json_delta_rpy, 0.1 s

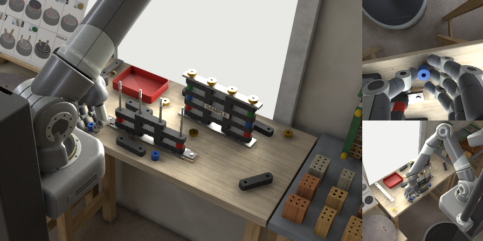R 416 197 867, 0 0 -100, 17 99 0, 19, tips 0 -20 174, 30 17 177, 0 22 178, -30 15 177. Base. Camera -554 -716 1975, 66 40 -63, 56 -83 6

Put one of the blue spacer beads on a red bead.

{"arm": {"position": {"x": 0.2, "y": 0.2, "z": 16.9}, "rotation": {"roll": 0.0, "pitch": 0.0, "yaw": -0.5}, "grip": 0.02, "middle": {"middle_x": 0.0, "middle_y": -1.5, "middle_z": 0.1}}}
